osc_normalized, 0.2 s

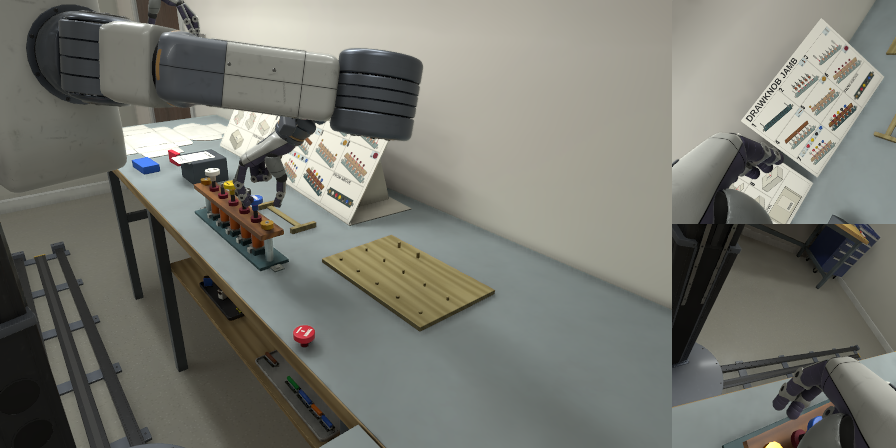R 344 -167 159, -1 0 -100, -50 87 0, 44, tips 15 17 124, 24 76 126, 6 77 125, -10 41 64, -21 39 59. L 511 376 432, 0 0 -100, -77 64 0, 96, tips 15 12 123, 21 -106 124, 4 -106 125, -13 -107 122, -28 -104 102. Base. Camera -201 -862 509, 67 61 -42, 68 -74 -1

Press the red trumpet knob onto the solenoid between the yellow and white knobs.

[-0.120, -0.241, -0.064, 0.003, -0.006, -0.134, 0.08, 0.000, 0.000, 0.000, 0.000, 0.000, 0.000, 0.000, 0.000, 0.000, 0.000, 0.000, 0.000, 0.000, 0.000, 0.000, 0.000, 0.000, 0.000, 0.000, 0.000, 0.000, -1.00, 0.000, 0.000, 0.000, 0.000, 0.000, 0.000, 0.000, 0.000, 0.000, 0.000, 0.000, 0.000, 0.000, 0.000, 0.000, 0.000, 0.000, 0.000]
